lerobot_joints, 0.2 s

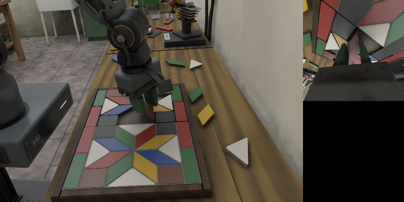R joints 1 18 123 11 35 -151, 449 15 42, 9 11 -99, -62 -77 -14, 30. Torso joints 329. Camera 541 -528 365, -12 86 -50, 99 10 -6
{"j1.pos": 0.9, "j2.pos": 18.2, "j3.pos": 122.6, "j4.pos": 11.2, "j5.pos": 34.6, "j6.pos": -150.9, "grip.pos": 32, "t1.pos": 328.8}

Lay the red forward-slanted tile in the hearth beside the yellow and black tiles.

{"j1.pos": 1.3, "j2.pos": 18.5, "j3.pos": 123.0, "j4.pos": 13.2, "j5.pos": 33.5, "j6.pos": -153.1, "grip.pos": 25, "t1.pos": 328.8}
